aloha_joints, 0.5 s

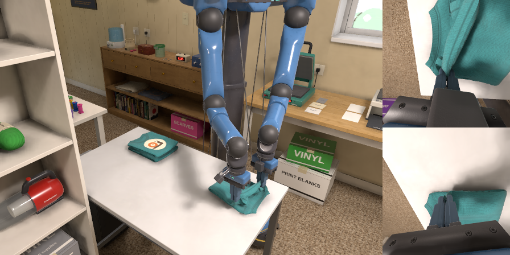R joints 6 18 75 3 -92 -128, 551 -248 64, 2 6 -100, -84 -54 -5, 5. L joints -38 26 61 -1 -85 -23, 490 -104 56, 5 -1 -100, -88 -47 -4, 7. Torso joints 776. Base. Camera 1329 -667 823, -84 26 -47, 28 96 2
[-0.670, 0.459, 1.064, -0.019, -1.475, -0.405, 0.07, 0.096, 0.316, 1.310, 0.060, -1.606, -2.231, 0.06, 0.776, 0.000, 0.000, 0.000]

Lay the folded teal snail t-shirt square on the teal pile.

[-0.685, 0.446, 1.105, -0.035, -1.502, -0.389, 0.07, 0.096, 0.314, 1.313, 0.060, -1.607, -2.231, 0.04, 0.776, 0.000, 0.000, 0.000]
